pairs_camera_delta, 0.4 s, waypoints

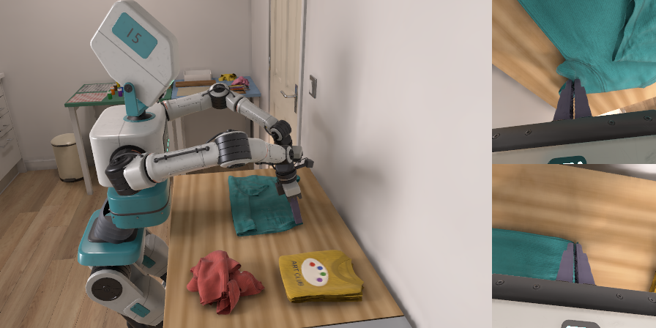R 183 193 1372, 26 86 44, 13 42 -90, 4. L 181 59 1613, 20 71 68, -94 -7 35, 4. Base. Camera 795, -2 -90 -43

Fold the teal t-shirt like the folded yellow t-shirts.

R: position x=-9 y=-8 z=-5 rotation rx=+1.1 ry=+4.0 rz=-8.5 grip=-4 | L: position x=-18 y=-14 z=-9 rotation rx=-4.2 ry=-3.9 rz=-4.8 grip=+2
